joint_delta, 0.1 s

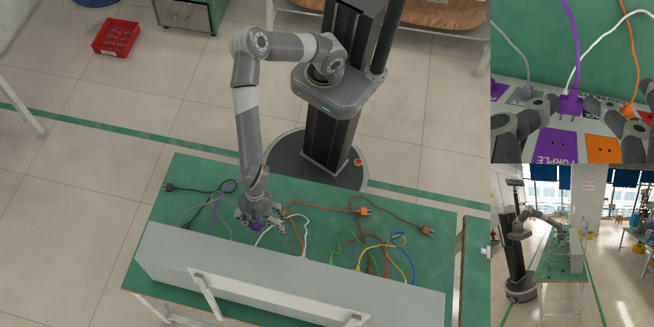R joints 25 51 52 97 -62 55 -95, 656 148 986, 12 11 -99, -58 81 2, 29, tips 0 -28 175, 30 94 176, 0 24 177, -30 94 176. Torso joints 842. Base. Camera 1091 554 2471, -35 -35 -87, -64 77 -5

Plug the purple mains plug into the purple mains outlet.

R497498497501497496506485t500524491i500492503m500463483r500492503 B500500500
